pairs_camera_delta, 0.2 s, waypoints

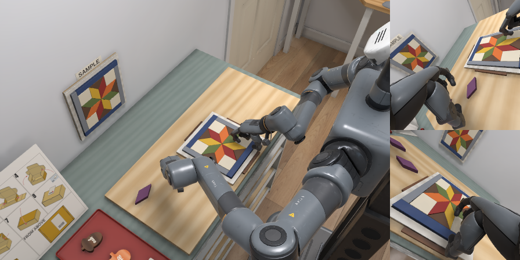R 195 54 1402, 0 66 75, -80 -45 40, 28, tips 17 16 109, 27 76 109, 6 43 74, -13 40 67. L -62 161 1224, -2 63 77, 34 73 -59, 28, tips 18 -16 108, 27 -77 109, 6 -44 75, -13 -40 66. Camera 1181, 1 -63 -77

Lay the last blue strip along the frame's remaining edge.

R: position x=+15 y=-41 z=+17 rotation rx=+0.1 ry=-5.4 rz=-6.6 grip=+1 thumb thumb_x=+0 thumb_y=+0 thumb_z=-1 index index_x=+0 index_y=+0 index_z=+0 middle middle_x=+0 middle_y=+0 middle_z=+0 ring ring_x=+0 ring_y=+0 ring_z=+0 | L: position x=+0 y=-1 z=+0 rotation rx=-0.1 ry=+0.0 rz=+0.0 thumb thumb_x=+0 thumb_y=+0 thumb_z=+0 index index_x=+0 index_y=+0 index_z=+0 middle middle_x=+0 middle_y=+0 middle_z=-1 ring ring_x=+0 ring_y=+0 ring_z=-1
